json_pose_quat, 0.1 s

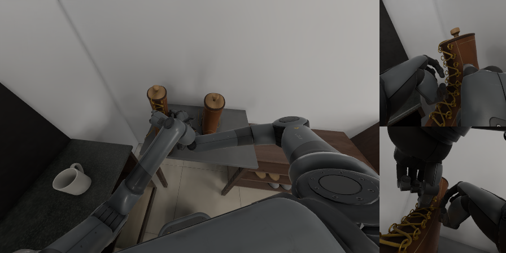R 623 -47 145, 78 54 -32, 47 -16 87, 0, tips 17 39 108, 24 50 109, 6 44 65, -13 42 58. L 593 11 156, 62 15 -77, -50 -67 -54, 4, tips 17 -33 108, 25 -64 110, 6 -44 75, -13 -40 66. Base. Camera 125 -21 630, 62 -17 -76, -27 -96 0
{"right": {"position": [0.623, -0.047, 0.145], "rotation": [0.160, 0.513, 0.630, 0.561], "gripper": 0.000, "thumb": [0.017, 0.039, 0.108], "index": [0.024, 0.050, 0.109], "middle": [0.006, 0.044, 0.065], "ring": [-0.013, 0.042, 0.058]}, "left": {"position": [0.593, 0.011, 0.156], "rotation": [0.199, -0.872, 0.351, -0.276], "gripper": 0.004, "thumb": [0.017, -0.033, 0.108], "index": [0.025, -0.064, 0.110], "middle": [0.006, -0.044, 0.075], "ring": [-0.013, -0.040, 0.066]}, "base": [0.000, 0.000, 0.000]}

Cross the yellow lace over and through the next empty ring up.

{"right": {"position": [0.619, -0.062, 0.149], "thumb": [0.018, 0.044, 0.106], "index": [0.023, 0.046, 0.106], "middle": [0.006, 0.044, 0.066]}, "left": {"position": [0.582, 0.034, 0.154], "rotation": [0.199, -0.873, 0.351, -0.275], "index": [0.025, -0.061, 0.109], "middle": [0.006, -0.044, 0.074], "ring": [-0.013, -0.041, 0.065]}}
